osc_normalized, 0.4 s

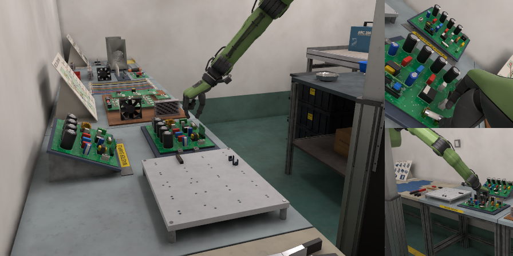R 193 -635 23, 4 -10 -99, 90 -42 8, 9, tips 15 30 125, 15 64 125, 6 43 74, -10 40 66. Base. Camera 1025 335 414, -61 -72 -33, -76 65 -2

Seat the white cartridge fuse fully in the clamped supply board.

[0.003, 0.028, -0.037, -0.050, 0.049, 0.001, 0.81, 0.000, 0.000, 0.000, 0.000, 0.000, 0.000, 0.000, 0.000, 0.000, 0.000, 0.000, 0.000, 0.000, 0.000, 0.000]
